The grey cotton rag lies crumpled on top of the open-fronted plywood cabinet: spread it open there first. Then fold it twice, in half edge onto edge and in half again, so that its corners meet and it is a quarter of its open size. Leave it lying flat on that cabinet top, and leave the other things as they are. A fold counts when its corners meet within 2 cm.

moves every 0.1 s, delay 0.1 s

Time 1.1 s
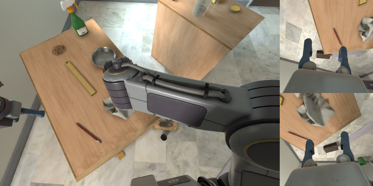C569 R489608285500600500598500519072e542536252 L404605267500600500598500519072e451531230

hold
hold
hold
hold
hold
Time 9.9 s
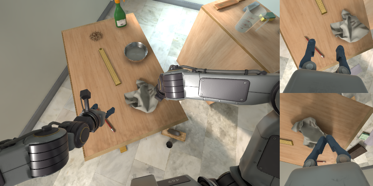C569 R526629297504599515576507435000e566543264 L466618278514581557598498478056e416540224

R490454517517538506500 L522501508508502498500
R491454517517538506500 L521500508508502498500e515502516
R491454517517538506500 L521501508507502498500e515503516
R491454518517538506500 L522501508507503498500
R489453520517537506500 L524501509508503498500
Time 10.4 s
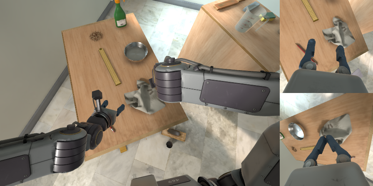C569 R522610304510593534530530409000e561536258 L476618282518573566597498475056e423540231

R486452524516533507500e462491482 L528501510510503497500
R482451530515529508500e458495483 L532501512512503497500
R479450535515525508500e454502487 L536501514514504497500
R479453536514522508500e452509491 L537501514515504497500
R482469528511516506500e461511494 L530501511512503497500
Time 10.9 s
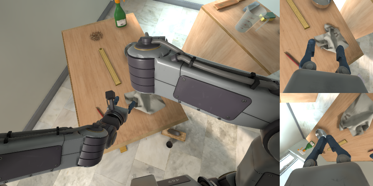C569 R516590315520586547483550415000e546533251 L487619287523562575596499471056e434542239

R488488518508510504500e475509497 L520500506508502498500
R493500509 L510500503
hold
hold
hold
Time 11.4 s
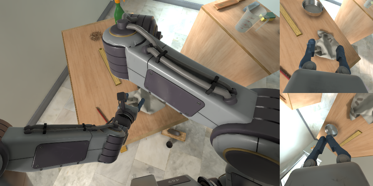C569 R511583322523582552467557425000e536536250 L496619290527553580595500468056e443543243

hold
R507518492493488496528
R514536483486477492500
R520551476481467489500
R521555473479464488500
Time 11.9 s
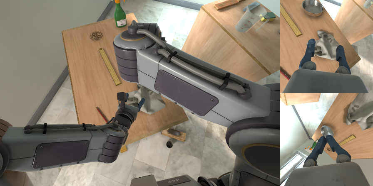C569 R514590319520585548482552416001e540535251 L496619290527553581595500468056e443543243

R520556472479462489500
R521555472479461490500
R521555472480461492500
R521555472480460493500
R521555472481460495500
